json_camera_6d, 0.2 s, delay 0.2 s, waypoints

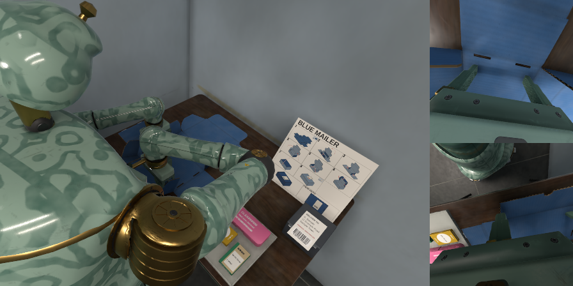R -183 140 862, -7 70 71, -69 -54 47, 0. L -238 22 1079, -4 73 68, 72 -46 53, 99. Base. Camera 1532, 8 -70 -71
{"right": {"position": [-0.183, 0.140, 0.862], "rotation": [-0.717, 0.459, -0.525, -0.694, -0.545, 0.471], "gripper": 0.000}, "left": {"position": [-0.238, 0.022, 1.079], "rotation": [-0.697, -0.513, 0.500, 0.715, -0.455, 0.530], "gripper": 0.099}, "base": [0.000, 0.000, 0.000]}

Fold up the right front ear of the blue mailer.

{"right": {"position": [-0.175, 0.117, 0.861], "rotation": [-0.718, 0.462, -0.520, -0.692, -0.558, 0.459], "gripper": 0.000}, "left": {"position": [-0.242, 0.032, 1.087], "rotation": [-0.704, -0.507, 0.497, 0.708, -0.453, 0.542], "gripper": 0.100}, "base": [0.000, 0.000, 0.000]}
